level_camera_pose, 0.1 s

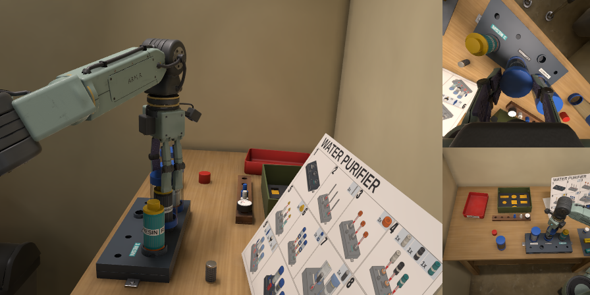R -109 310 798, 0 100 0, -60 0 80, 56. Base. Camera 459, 1 29 96, 100 -4 0
R473578450500600500440500580056 B500500500

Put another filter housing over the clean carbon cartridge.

R473578450500600500440500580046
